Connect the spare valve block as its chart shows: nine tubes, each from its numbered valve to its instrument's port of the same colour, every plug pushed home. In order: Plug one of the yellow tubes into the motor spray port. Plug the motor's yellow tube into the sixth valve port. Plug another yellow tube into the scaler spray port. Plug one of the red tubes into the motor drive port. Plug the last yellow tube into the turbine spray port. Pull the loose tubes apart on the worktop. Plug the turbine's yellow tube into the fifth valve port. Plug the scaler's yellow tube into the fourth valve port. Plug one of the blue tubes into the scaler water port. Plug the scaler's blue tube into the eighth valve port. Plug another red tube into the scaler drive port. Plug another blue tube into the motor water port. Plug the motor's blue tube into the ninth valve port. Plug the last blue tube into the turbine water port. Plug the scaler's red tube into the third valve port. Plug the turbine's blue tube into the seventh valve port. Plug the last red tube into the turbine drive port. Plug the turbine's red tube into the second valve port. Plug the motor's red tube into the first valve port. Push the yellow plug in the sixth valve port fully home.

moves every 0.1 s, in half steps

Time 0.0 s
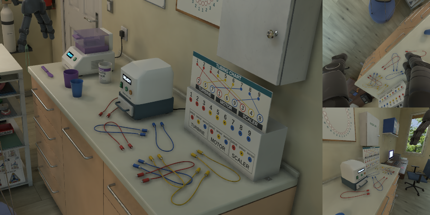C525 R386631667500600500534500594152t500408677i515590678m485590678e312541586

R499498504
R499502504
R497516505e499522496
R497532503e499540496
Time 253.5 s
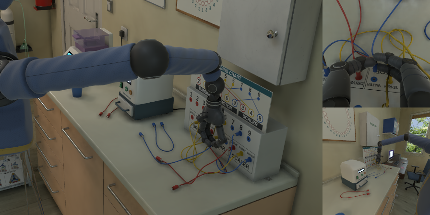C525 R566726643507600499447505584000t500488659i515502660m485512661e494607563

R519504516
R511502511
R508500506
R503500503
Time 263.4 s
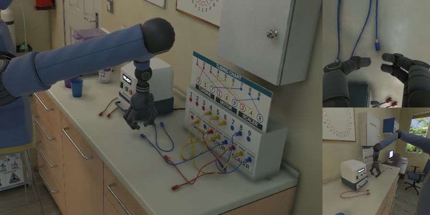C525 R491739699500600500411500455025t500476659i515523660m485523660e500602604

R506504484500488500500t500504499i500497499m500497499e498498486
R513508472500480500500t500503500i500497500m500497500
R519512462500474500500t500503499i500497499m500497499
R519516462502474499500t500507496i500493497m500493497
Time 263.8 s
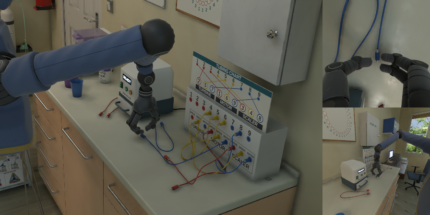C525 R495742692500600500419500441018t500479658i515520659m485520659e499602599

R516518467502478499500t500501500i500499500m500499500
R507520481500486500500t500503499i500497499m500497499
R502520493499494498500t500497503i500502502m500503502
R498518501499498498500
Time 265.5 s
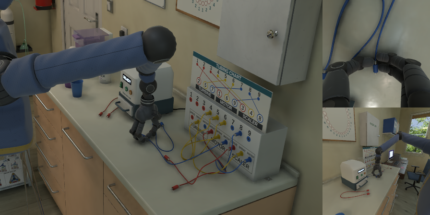C525 R497749688500600500425500434006t500483659i515508660m485516660e501606595

Ri500495500
Rt500503499i500498499m500497499
Rt500509495i500495496m500493497
Rt500514492i500491493m500489494
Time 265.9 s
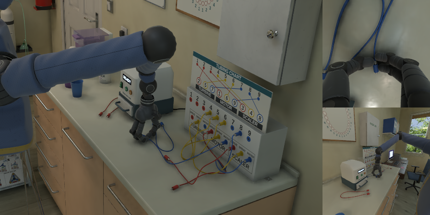C525 R497749688500600500425500434003t500485658i515505660m485515660e501606595

Rt500515492i500490493m500488494
Ri500490494
Rt500509495i500492496m500491496
Rt500506497i500495498m500494498
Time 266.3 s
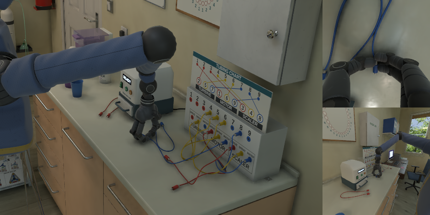C525 R497749688500600500425500434000t500488657i515505659m485514659e501606595

Rt500505498
hold
R498496501
R498492501
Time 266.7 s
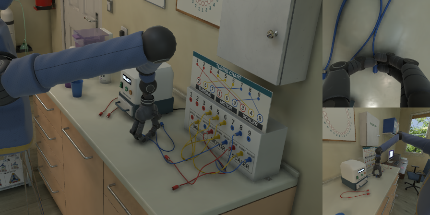C525 R497748688500600500425500434000t500487658i515505660m485513660e501606595

R498486501t500506497e497492497
R496474501t500504498i500495498m500496499e493482498
R496458501t500502499i500497498m500498499
R498438501
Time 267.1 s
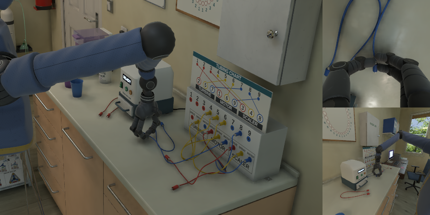C525 R497743688500600500425500434000t500487658i515505661m485513660e499602594

R501424496500502500500t500504498i500496498m500497499
R504420484498508501500e477454469
R509420473498514501500i500495497m500496498
R516430458501522502500t500505497
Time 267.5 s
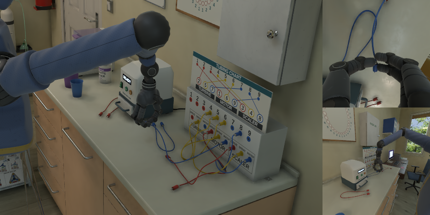C525 R498726685500600500421500439000t500487659i515505661m485513660e494592587

R521442442501528502500t500506497m500495498
R528450430500534500500i500494497
R531452425498538501500t500507496e471490419
R531456425499540502500i500494496m500494497e471492423
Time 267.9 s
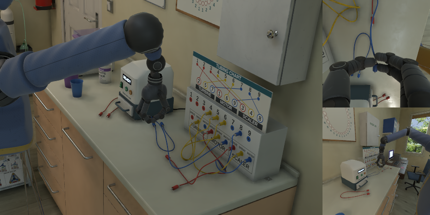C525 R505715670500600502408500460000t500487659i515505661m485513660e488589568

R533456425500540500500t500508496i500493496e470498421
R535456424500540500500m500493497e469500424
R535458422498540501500t500509495i500493495
R537460423498540501500i500492495m500492496
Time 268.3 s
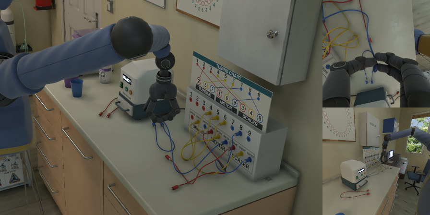C525 R513706653500600503400500490000t500487659i515504661m485513660e481589551

R537460423500540500500t500510494
R540460425499540498500i500491495m500491496e470506442
R543464428498538499500e473504454
R551472438498538501500t500511493i500491494m500490495e483508467
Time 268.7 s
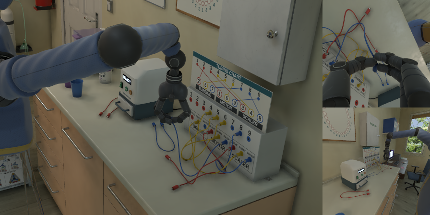C525 R522698636500600504402500520000t500487659i515504661m485512660e474590537

R560484448498538501500t500512493i500491494e492510479
R574492459499536498500i500490494m500490495
R583500469499534498500t500513492m500489494
R586504474498534499500i500489493
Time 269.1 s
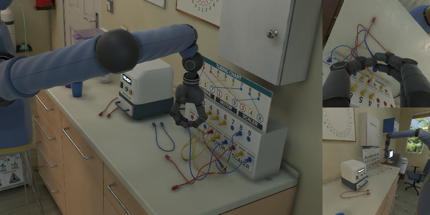C525 R538696626501600504412499547000t500488659i515504661m485512660e474593535

R589508478498534499500t500514491m500488494e524510529
R592508479499534496500e525510530
R591508477499534496500i500488492e527516532
R589506478499532496500t500515490m500487493e530518535
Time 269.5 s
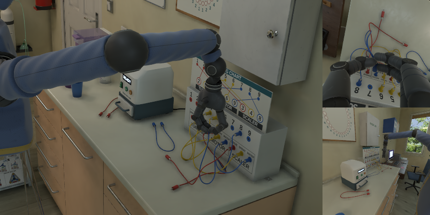C525 R559698620502600503427499568000t500488659i515503661m485512660e479595542

R588510480499532496500e531520539
R579512487499528496500e530518540
R566514492499522496500
R554516500499516496500
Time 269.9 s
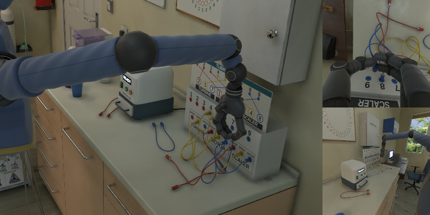C525 R577701616503600503443499582000t500488659i515503661m485512660e485598550

R539520506499510496500
R525518510
R515514510t500513491i500489493m500488494
R508510508t500510494i500492495m500491496
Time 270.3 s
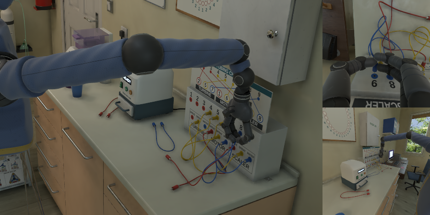C525 R584706617504600503446500584000t500488659i515503661m485512660e489601556

R504506505t500507495i500494496m500493497
hold
hold
R497496503t500508496
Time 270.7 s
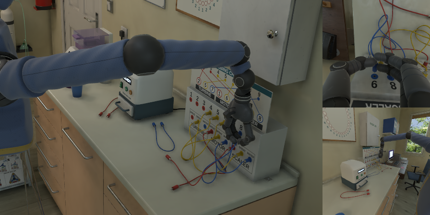C525 R585707618504600503446500584000t500487659i515504661m485512660e490602556

hold
hold
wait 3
R496494501
hold
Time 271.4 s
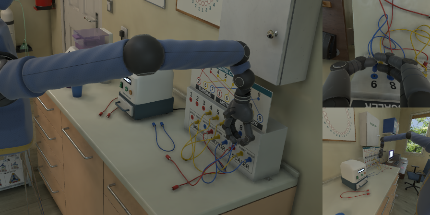C525 R585707618504600503446500584000t500488659i515504661m485512660e490602556

hold
hold
R501498504
R506498507500498500500
R509498510502498499500
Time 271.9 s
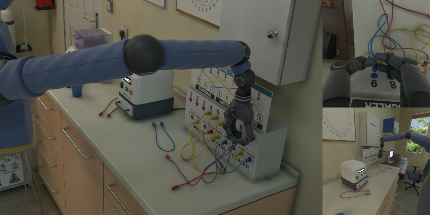C525 R585707619504600503446500584000t500488659i515504661m485512660e490602557

R507498511
R506498507
R506496507
R504496507
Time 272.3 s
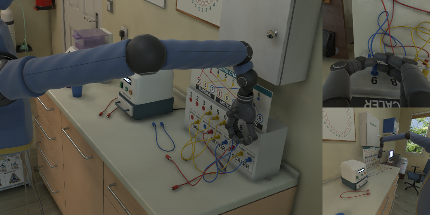C525 R588707620504600504446499584000t500488659i515504661m485512660e491602559

R504496505
Rt500508495
Rt500510494i500492495m500492496
Rt500511493i500491494m500491495
Rt500513491i500490493m500489494
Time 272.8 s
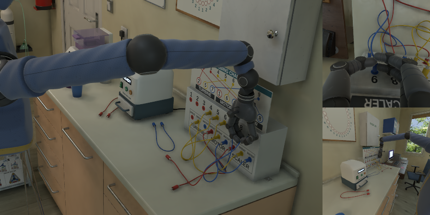C525 R588707620504600503446499584000t500488659i515504661m485512660e492603560

Rt500515490i500488492m500488493
R499496504m500487493
R501496504499500498500
R504496505i500488492
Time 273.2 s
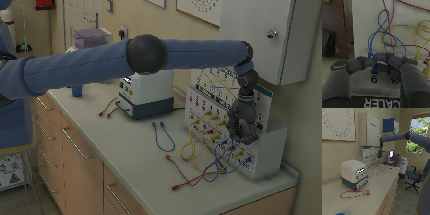C525 R589707620505600503446500584000t500488659i515503661m485512660e492603560

R504496507
R507496509
R511496509
R511494509
